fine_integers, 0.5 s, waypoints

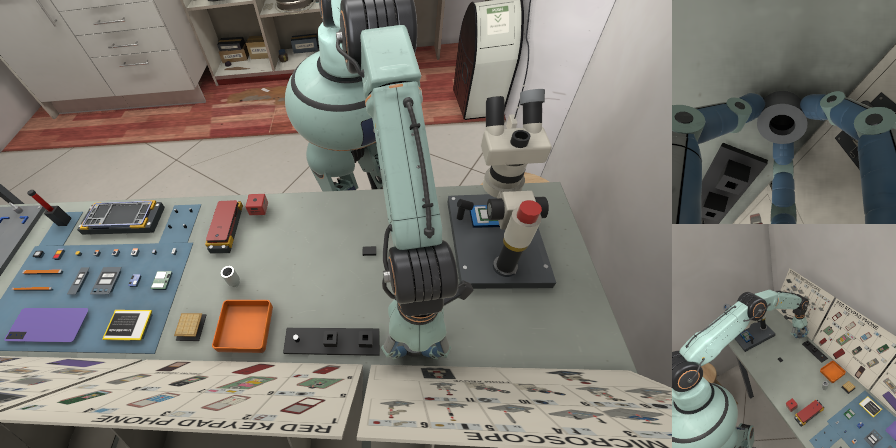R 540 -396 839, 0 0 -100, 71 -71 1, 32, tips 0 -25 146, 20 12 146, -21 12 146. Base. Camera 682 -597 1514, -52 33 -79, 67 74 -13
54020,-39554,83902,28960,12045,20,3204,0,-2517,14578,1962,1152,14619,-2118,1159,14597,0,0,0

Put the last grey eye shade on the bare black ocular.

53649,-39219,86402,28938,12021,25,1704,0,-1584,14246,666,419,14073,-819,570,14082,60,14,0
